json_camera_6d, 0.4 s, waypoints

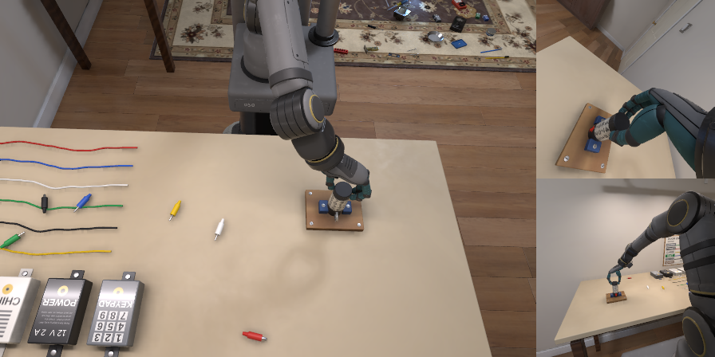R 143 21 643, -1 48 88, 94 31 -16, 30, tips 13 18 105, 20 61 106, 6 61 106. Base. Camera 677, 2 -48 -88
{"arm": {"position": [0.143, 0.021, 0.643], "rotation": [0.349, -0.819, 0.455, 0.937, 0.312, -0.156], "gripper": 0.030, "thumb": [0.013, 0.018, 0.105], "index": [0.020, 0.061, 0.106], "middle": [0.006, 0.061, 0.106]}, "base": [0.000, 0.000, 0.000]}

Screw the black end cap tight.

{"arm": {"position": [0.143, 0.021, 0.643], "rotation": [0.369, -0.812, 0.451, 0.929, 0.331, -0.165], "gripper": 0.009, "thumb": [0.016, 0.054, 0.089], "index": [0.018, 0.041, 0.100], "middle": [0.004, 0.042, 0.098]}, "base": [0.000, 0.000, 0.000]}
